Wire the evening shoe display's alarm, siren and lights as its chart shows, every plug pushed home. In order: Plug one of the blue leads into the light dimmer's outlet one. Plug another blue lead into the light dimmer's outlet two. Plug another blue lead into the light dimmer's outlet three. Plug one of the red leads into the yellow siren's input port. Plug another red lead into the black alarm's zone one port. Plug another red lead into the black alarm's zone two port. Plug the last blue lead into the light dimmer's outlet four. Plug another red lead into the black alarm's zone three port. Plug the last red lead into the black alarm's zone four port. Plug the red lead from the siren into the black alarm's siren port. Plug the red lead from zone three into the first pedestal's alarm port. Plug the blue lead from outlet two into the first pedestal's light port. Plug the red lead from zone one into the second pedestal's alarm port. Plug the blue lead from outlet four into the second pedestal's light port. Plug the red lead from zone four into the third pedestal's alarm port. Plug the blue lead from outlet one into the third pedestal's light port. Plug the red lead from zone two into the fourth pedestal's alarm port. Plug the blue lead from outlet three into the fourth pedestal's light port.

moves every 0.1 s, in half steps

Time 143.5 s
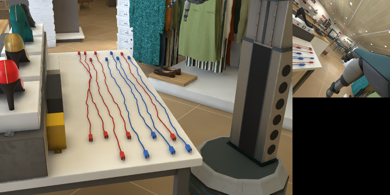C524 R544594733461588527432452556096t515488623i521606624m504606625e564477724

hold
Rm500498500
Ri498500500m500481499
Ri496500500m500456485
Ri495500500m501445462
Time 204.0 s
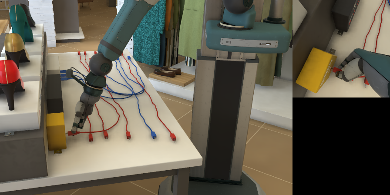C524 R443650511472563428487572568000t515536624i516558625m507545563e517532558

R485496494501504496500
R484494492500506494500
R482496491500506496500
R480496490499504497500
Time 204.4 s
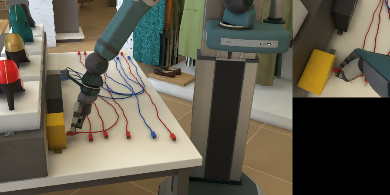C524 R442650510472565429493572569000t514536624i516558625m507545563e516534558

R478496491500504500500
R483496493500502500500
R484496492500502500500t505528487
R485496490500504500500
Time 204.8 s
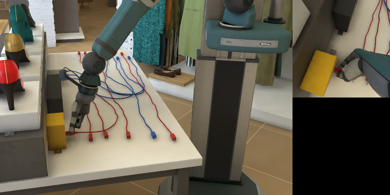C524 R441650510473566430496572570000t511538623i516559625m507545563e516535558

R485498494499498504500
R488500497498492510500
R494502500498492510500
R499502502497496507500
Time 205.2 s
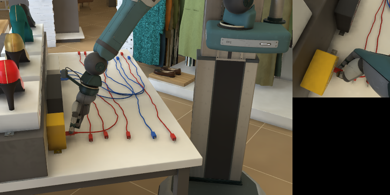C524 R441650510473564429490572569000t512538623i516559625m507545563e516534558

R504502501497496507500
R506504502499494508500
hold
R503502503t504525489i505474488
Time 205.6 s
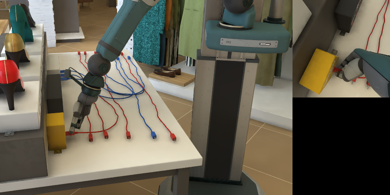C524 R441650510472562427485572567000t514537624i516558625m507545563e516533558

Rt504527487i505472486
Rt504528487
Rt503522492i504478491
R500500500t500507498i500492498
R498502499t500499500i500501500
Rt500497500i500503500
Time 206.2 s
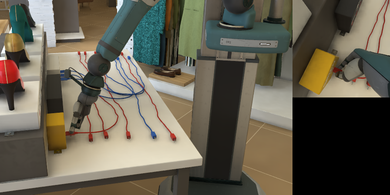C524 R441650510472562427485572568002t513535624i516559626m507545563e516533558

R499498502t501496500i500505500
R506486513t501494500i499506500m500498503
R514474525t502495500i500504500m500499503
R530460527501496503500t501498500m500499507
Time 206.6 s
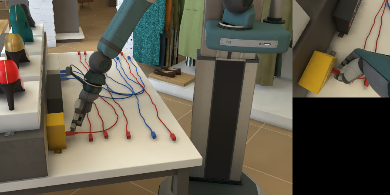C524 R443648513472563427485572568010t514529624i515565625m507544565e517529560

R547456523502488505500
R558466516505478510500
R567482511506472513500m500500502
R568494507506470513500m500500502
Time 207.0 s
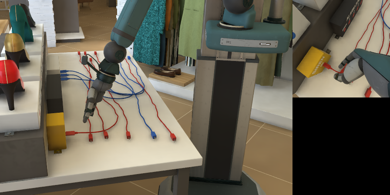C524 R455641517478563425470569566011t515529624i516565625m507543571e522516562

R564498506508468514500m500500502
R562500507507468516500m500500502
R558500506507470516500m500500502
R556500505507470516500i499500500
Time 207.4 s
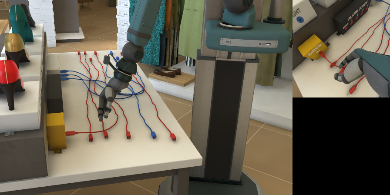C524 R469640519488565425448561560010t515529624i516565625m507543573e525511561

R554500504509470516500
R552500503509470516500
R552500503509470516500
R552502503509470516500i500499500
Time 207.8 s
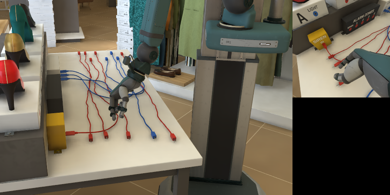C524 R480640521497569427428549549011t515529624i515565626m507543574e528508561

R552502503509470516500
R553500502509470516500
R553500502509472516500
R552500503508472518500
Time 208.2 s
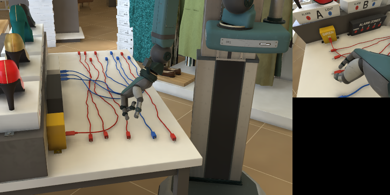C524 R492641522504574432413536534010t515529624i515565626m507543574e530507559

R552500503508470518500
R555502502511470517500
R555504502509472516500
R557504503508472518500
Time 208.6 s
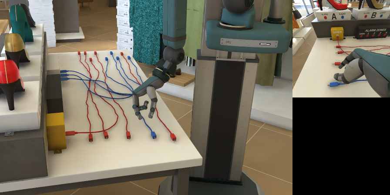C524 R503641524508579439404522516010t515529624i515565626m507543574e531507556

R557506503508472518500
R559510502508472518500
R561514503509472516500
R552518503508476514500
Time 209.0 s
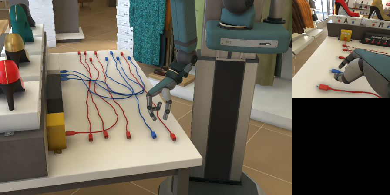C524 R516643525509584446400508496010t515529624i515565626m507543574e532511551

R542522503504480512500
R530520501503486510500
R521516502502492505500
R513510501501494503500
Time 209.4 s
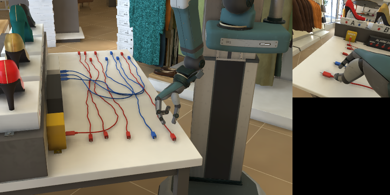C524 R523648526508586450401501485010t515529624i515565626m507543574e532518546

R509506499
hold
hold
hold
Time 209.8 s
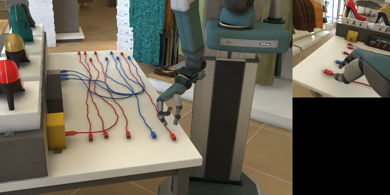C524 R524648526508586450401500484010t515529624i515565626m507543574e532519545

R502506490500496500500
R504516478500494500500
R508528469500492500500
R509534467502490501500
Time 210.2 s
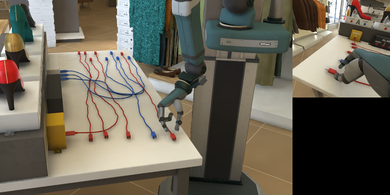C524 R525653521511586451402500479010t515529624i515565626m507543574e533522542

R506526474502492501500
R504516484
R503508493
R501504496500500500500
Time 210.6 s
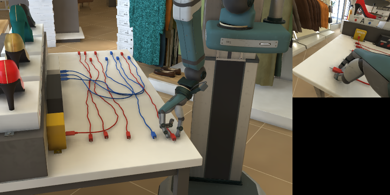C524 R526656518512587452403500476010t515530624i515565626m507543574e534526540

R501504498
R500504500
hold
Rt500499501
Rt500504500i501495500
hold
Rt500505500i501494500
Rt499505500i500494500
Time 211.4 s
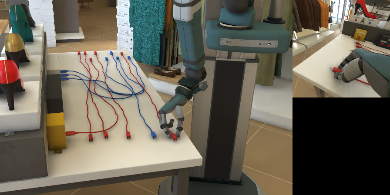C524 R526656518512587452403500476005t516532624i516560626m507543574e534526539

Ri500494500
Rt499502499i500498499
Rt500508497i501492497m500500499
Rt500515495i502487494m500500497
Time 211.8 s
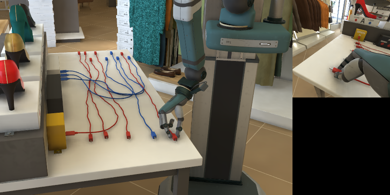C524 R526656518512587452403500476003t516533625i516557626m507543574e534526539

R498500499t501519494i503484494
R497482501m500500497
R497460503500502500500t500515495i502487495m500500497
R486438508500508496500t500508498i501491497m500500497
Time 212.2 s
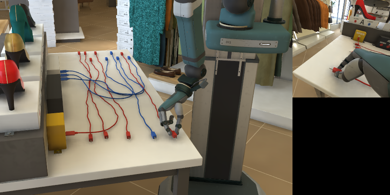C524 R526652518512587452403500476001t516535624i516557626m507543570e535521541

R473424515497516490500t500506498i501492497m500500497
R456420524496526488500m500500497
R445422530495530485500t501508497m500500497
R440428532495534485500t501509497m500500497
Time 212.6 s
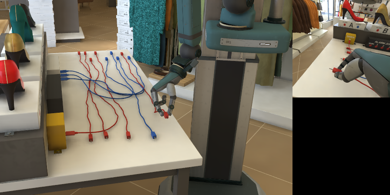C524 R517635522511584447401509493002t515533624i516557625m507544566e538502554

R437434533495534485500t501511497i501491497
R437442535495534485500t501512496i502489496m500501498
R438450538495534485500t501514496i502487495
R436462542494534487500t502515495i503485494
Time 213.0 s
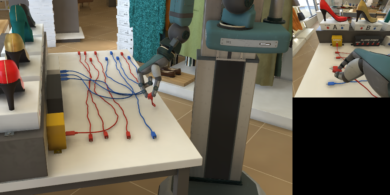C524 R504622529506580441404521518002t515534624i516557625m507545563e543489567

R436472543494534487500t502517495i503484494
R435482545492534486500t502515495i503485494
R434492547492534486500t502516495i502484494
R435504550494534487500
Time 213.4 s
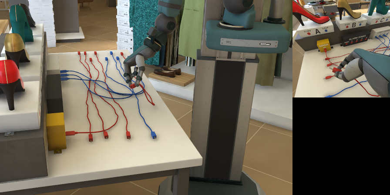C524 R490617538499577436414532540001t516535624i517557625m507545563e542486575

R436512552494534489500
R438520553492534488500
R440526554492534488500
R440534554492534488500
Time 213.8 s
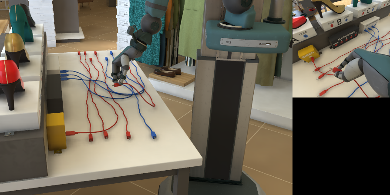C524 R476621548489573433430542558001t516535624i516557625m507545563e535490579

R439538556492534488500
R439540558492534488500
R439542558492536488500
R434546558491534490500
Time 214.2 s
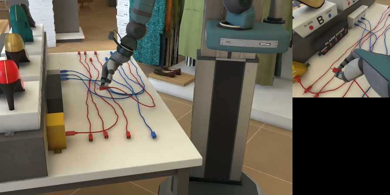C524 R463630559478570433452552570001t516535624i516557625m507545563e525499583

R428550558491534490500
R423554554491532490500
R422554547493530491500
R430548531494522493500
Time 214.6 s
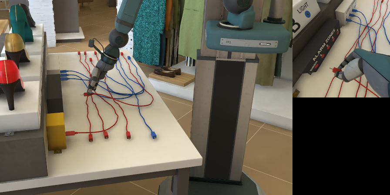C524 R446642570467568435474560576001t516535624i516557625m507545563e515512588

R441538513495514496500
R458526503497508497500
R472516500
R483510500t502513496i503486495
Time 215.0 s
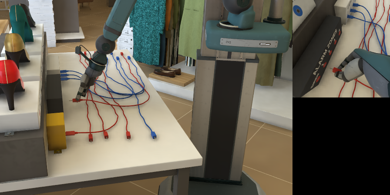C524 R436648570465568436482562576001t516535624i516557625m507545563e510521588

R492506499t501508498i501491497m500501499
Rt501507498i501493497
hold
R499500502i501493498
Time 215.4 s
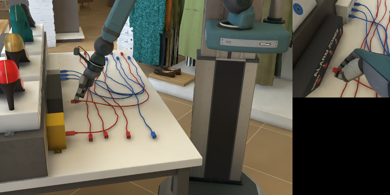C524 R435649570465568436481562576003t516534624i516557625m507546562e510523588

hold
hold
R493502497500502500500
R486506497499502497500
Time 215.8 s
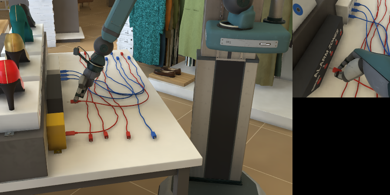C524 R434649570464568436482562576003t516534624i516558626m507546562e509523588

R486506499
R486502499
R488500497
R489498496
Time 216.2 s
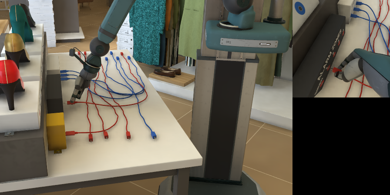C524 R431650570465568436483563576003t516534624i516558626m507546562e509526588

R489500496500502500500
R490500498498502499500
R492498499
Rt502508498i502490497
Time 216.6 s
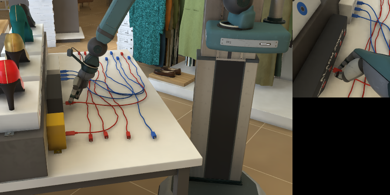C524 R429650569465568436484563576003t515534624i516558626m507546562e508527588

R496498499500500500500t502510497i502488496
Rt502512496i502486495
Rt503516494i503483493m500499501
R493498497498502499500t504525490i505474488
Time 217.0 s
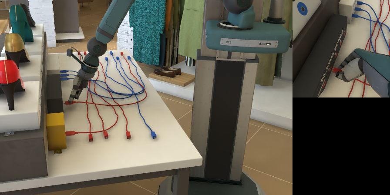C524 R429650569465568436484563576002t515535624i516557626m507545562e508527588

R487498495499504497500t505527488i506472486
R484496492498506495500t505528488i506471486
R484498492498506495500
R481496493499506497500t505527488
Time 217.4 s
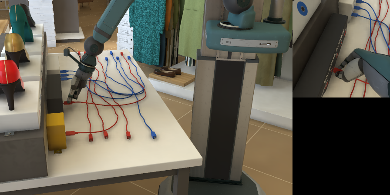C524 R428650569465569437490564576000t514536624i516558626m507545563e508528587

R480496492499504497500
R480496490
R484498492500502500500
R486496492498504499500
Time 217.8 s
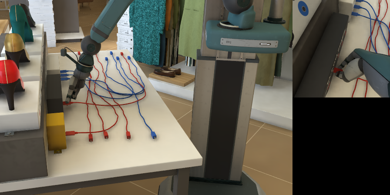C524 R427650568465570437493565576000t513537623i516558626m507545563e507529587

hold
R485496494500496506500t508525489i506470485
R486498497503492510500
R492498499503492510500
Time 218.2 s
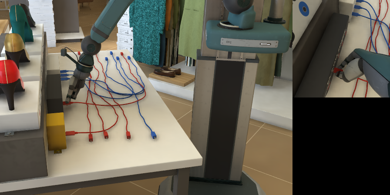C524 R426650568465569437491565576000t513537623i516558626m507545563e508529587

R498500499501494509500
R502500501501494509500
R504500501502494507500
R503500503
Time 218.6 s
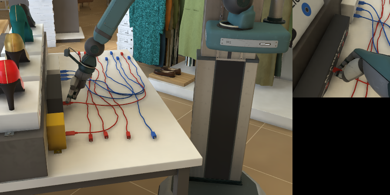C524 R427650568465568436484563576000t516536624i516558626m507545563e508528587

Rt505523491i506473487m500501499
Rt504519493i504477490
Rt504522491i505474488
Rt503519493i504479491
R498498499t501507498i501493498
Rt500499500i500501500
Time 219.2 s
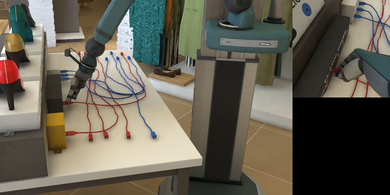C524 R427650569465568436483563576002t516535624i516557626m507546562e508528587

R498500499t500497500i499503500
R499498502t500495500i499505500
R508486514t500494500i499507499m500501503
R517472522500502500500t500496500i500505499m500499504
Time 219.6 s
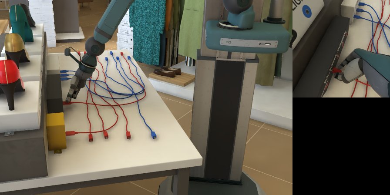C524 R427649570464568436484563576009t516530624i515563626m507546563e508526588

R533458515501498503500i500502500m499498508
R548454497503492503500t499500500m499499504
R560464468505480504500m499499506
R568480443507472505500m500500505
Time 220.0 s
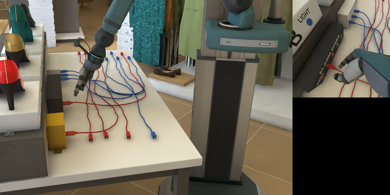C524 R437640569467569435477561576012t515528624i515565626m506544570e513515588

R565490433509468506500m500499504
R561494432508466507500m500500502
R559494433508466507500
R556496434508466507500
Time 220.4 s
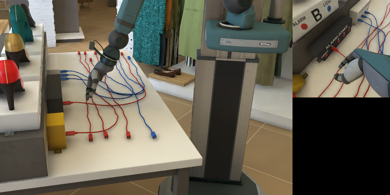C524 R451638555480571433455554571011t515528624i515565626m506543574e518509581

R553496437508466507500
R552498439507466509500
R551496441507466509500
R549496440507468509500
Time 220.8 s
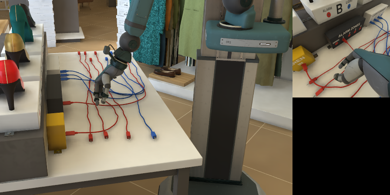C524 R463638543492574434435546560011t515528624i515565626m506543574e522506574

R549498442507468509500
R549498442507466509500
R549496442507466509500
R549496442507466509500
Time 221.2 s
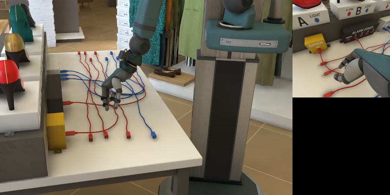C524 R474637531503578437419538544011t515528624i515565626m506543574e526505568

R548496444506468511500
R548496444506468511500
R548496444506468511500
R550498444506468511500
